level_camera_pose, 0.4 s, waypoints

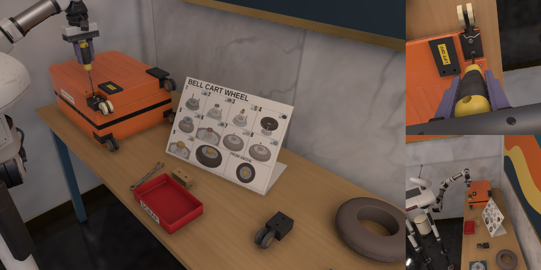R -414 399 1105, 0 100 -1, -71 0 -70, 33. Base. Camera 745, 0 55 84, 100 0 0
R396600526500600499429500430033 B500500500

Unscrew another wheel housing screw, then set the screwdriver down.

R397602526500600500409500458000
